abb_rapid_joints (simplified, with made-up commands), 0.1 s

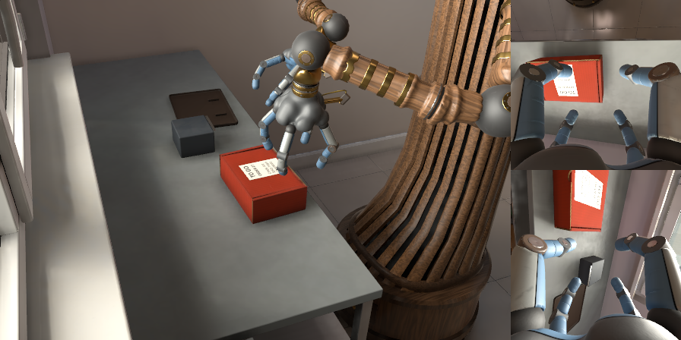R joints 70 49 -130 134 -14 -73 115, 569 -92 985, 79 16 -59, 55 -61 57, 100, tips 0 -60 179, 59 0 179, 0 59 179, -59 0 179. L joints 52 49 -80 104 56 -101 -6, 650 200 983, 1 -15 -99, -65 75 -12, 117, tips 0 69 179, 68 0 179, 0 -68 179, -69 0 179. Torso joints 480. Base. Camera 1188 1171 1675, -34 -76 -56, -91 41 0
T_ROB_R: MoveAbsJ [70.4,49.4,-130.2,133.8,-14.1,-73.1,114.9], v10, fine, tool0;
T_ROB_R: g_MoveTo 100.0;
T_ROB_R: Set_thumb [0.0,-60.4,178.8];
T_ROB_R: Set_index [59.0,-0.2,178.9];
T_ROB_R: Set_middle [-0.1,59.3,178.9];
T_ROB_R: Set_ring [-59.2,0.0,178.8];
T_ROB_L: MoveAbsJ [52.3,48.6,-79.5,104.3,56.3,-100.8,-6.3], v10, fine, tool0;
T_ROB_L: g_MoveTo 117.5;
T_ROB_L: Set_thumb [0.0,68.7,178.9];
T_ROB_L: Set_index [68.5,0.0,179.0];
T_ROB_L: Set_middle [-0.2,-68.4,178.7];
T_ROB_L: Set_ring [-68.5,0.1,178.6];
Set_torso [480.2];
Set_base [0.0,0.0,0.0];

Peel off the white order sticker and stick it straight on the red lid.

T_ROB_R: MoveAbsJ [70.4,49.4,-130.2,133.7,-14.2,-73.1,115.0], v20, fine, tool0;
T_ROB_R: g_MoveTo 120.0;
T_ROB_R: Set_thumb [0.0,-69.9,178.8];
T_ROB_R: Set_index [69.6,-0.2,178.9];
T_ROB_R: Set_middle [-0.2,69.8,178.9];
T_ROB_R: Set_ring [-69.8,0.0,178.8];
T_ROB_L: MoveAbsJ [54.9,49.3,-78.4,104.4,59.0,-101.6,-9.2], v300, fine, tool0;
T_ROB_L: g_MoveTo 119.9;
T_ROB_L: Set_thumb [0.0,69.8,178.9];
T_ROB_L: Set_index [70.0,0.0,179.0];
T_ROB_L: Set_middle [-0.2,-69.9,178.7];
T_ROB_L: Set_ring [-70.0,0.1,178.6];
Set_torso [481.0];
